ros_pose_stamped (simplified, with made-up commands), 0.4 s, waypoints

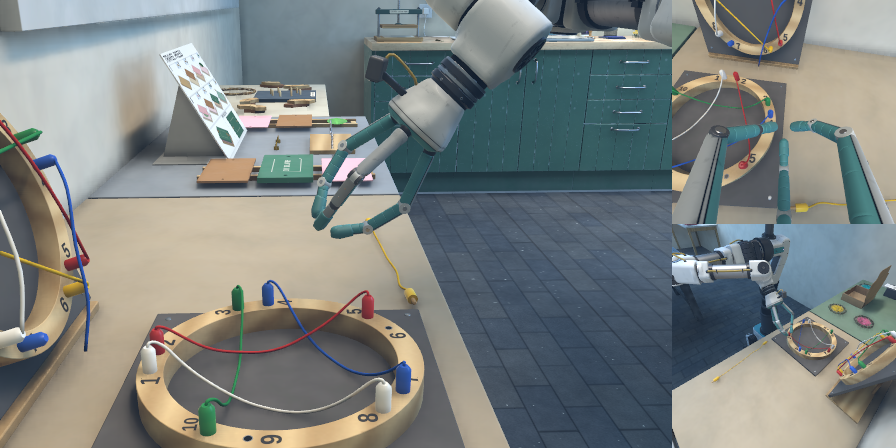R 498 -282 895, 67 -3 -74, -30 -92 -24, 22, tips 0 -18 199, 15 9 199, -15 9 199. Base. Camera 506 465 1145, -2 -95 -32, -100 3 0
pose: {position: {x: 0.4982, y: -0.2824, z: 0.8946}, orientation: {x: -0.913, y: 0.189, z: -0.357, w: 0.057}}
gripper: {position: 0.0221}
thumb: {thumb_x: 0.0000, thumb_y: -0.0176, thumb_z: 0.1991}
index: {index_x: 0.0149, index_y: 0.0087, index_z: 0.1991}
middle: {middle_x: -0.0152, middle_y: 0.0086, middle_z: 0.1993}
base: {forward: 0.0000, left: 0.0000, turn_left: 0.000}

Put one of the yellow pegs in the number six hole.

pose: {position: {x: 0.4269, y: -0.3415, z: 0.8614}, orientation: {x: -0.980, y: 0.039, z: -0.148, w: 0.128}}
gripper: {position: 0.0222}
thumb: {thumb_x: 0.0000, thumb_y: -0.0172, thumb_z: 0.1991}
index: {index_x: 0.0148, index_y: 0.0086, index_z: 0.1990}
middle: {middle_x: -0.0153, middle_y: 0.0086, middle_z: 0.1992}
base: {forward: -0.0001, left: -0.0001, turn_left: 0.000}
